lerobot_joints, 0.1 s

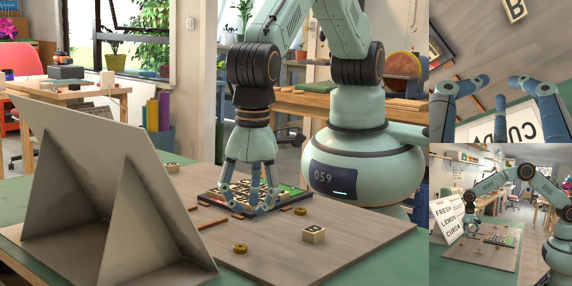R joints -14 44 76 -2 56 -16, 567 145 83, -3 -1 -100, 86 51 -3, 31, tips 0 -28 146, 19 11 145, -19 11 145. Torso joints 290. Base. Camera 1264 735 412, -69 -68 -23, -70 71 2
{"j1.pos": -14.1, "j2.pos": 43.6, "j3.pos": 75.8, "j4.pos": -2.2, "j5.pos": 55.9, "j6.pos": -15.6, "grip.pos": 22, "thumb_x.pos": 0.0, "thumb_y.pos": -28.0, "thumb_z.pos": 145.9, "index_x.pos": 18.6, "index_y.pos": 10.7, "index_z.pos": 145.5, "middle_x.pos": -18.6, "middle_y.pos": 10.7, "middle_z.pos": 145.4, "t1.pos": 290.4, "forward.pos": 0.0, "left.pos": 0.0, "turn_left.pos": 0.0}

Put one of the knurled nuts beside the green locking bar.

{"j1.pos": -14.4, "j2.pos": 48.2, "j3.pos": 67.7, "j4.pos": -1.7, "j5.pos": 57.9, "j6.pos": -18.6, "grip.pos": 25, "thumb_x.pos": 0.0, "thumb_y.pos": -26.7, "thumb_z.pos": 147.0, "index_x.pos": 22.4, "index_y.pos": 13.5, "index_z.pos": 146.8, "middle_x.pos": -22.3, "middle_y.pos": 12.5, "middle_z.pos": 146.8, "t1.pos": 290.4, "forward.pos": 0.0, "left.pos": 0.0, "turn_left.pos": 0.0}
